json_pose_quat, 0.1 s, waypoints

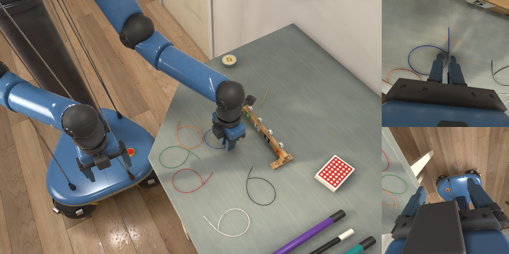R 515 100 887, 0 0 -100, 0 -100 0, 94. L 546 445 812, 0 -1 -100, 99 15 0, 16. Camera 1013 194 1676, -55 17 -82, 40 91 -8
{"right": {"position": [0.515, 0.100, 0.887], "rotation": [0.000, 1.000, 0.000, 0.000], "gripper": 0.094}, "left": {"position": [0.546, 0.445, 0.812], "rotation": [0.005, 0.654, 0.757, -0.004], "gripper": 0.016}}

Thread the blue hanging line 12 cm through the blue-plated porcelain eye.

{"right": {"position": [0.515, 0.099, 0.887]}, "left": {"position": [0.547, 0.439, 0.812]}}
